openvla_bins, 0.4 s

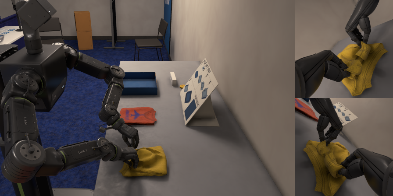R -65 282 1102, 24 79 56, 83 -46 31, 0, tips 12 32 104, 18 44 106, 3 40 106, -10 38 102, -23 40 92. L -67 233 1197, 23 91 34, -86 3 52, 0, tips 13 -31 105, 19 -43 106, 3 -41 106, -11 -38 103, -23 -40 92. Base. Camera 808, 1 -89 -46

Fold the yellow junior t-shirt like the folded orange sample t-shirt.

128 128 128 128 128 128 0 128 128 128 128 128 128 128 128 128 128 128 128 128 128 128 128 129 128 127 128 127 0 128 128 128 128 128 128 128 128 128 128 128 128 128 128 128 128 128 128
